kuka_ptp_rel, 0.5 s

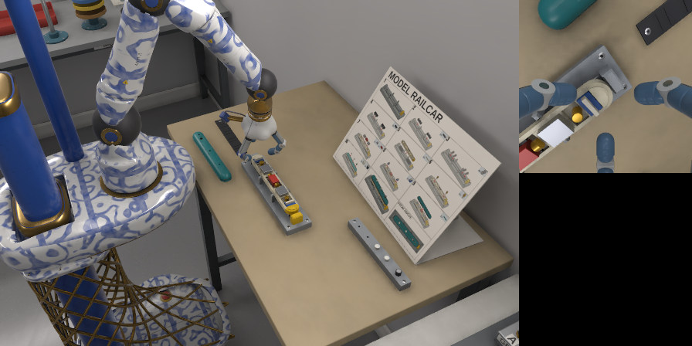R joints 26 18 12 129 17 37 -54, 398 -35 78, 3 23 -97, 91 40 12, 56, tips 0 -36 138, 32 18 138, -31 18 138. Torso joints 581. Base. Camera -10 -1010 950, 29 68 -67, 91 -42 -3

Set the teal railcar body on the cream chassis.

PTP_REL {A1 -0.17, A2 -0.11, A3 -0.09, A4 -0.10, A5 -0.22, A6 0.12, A7 0.28}
GRIP(56.6)
SET_base({forward 0.0, left -65.8, turn_left 0.10})
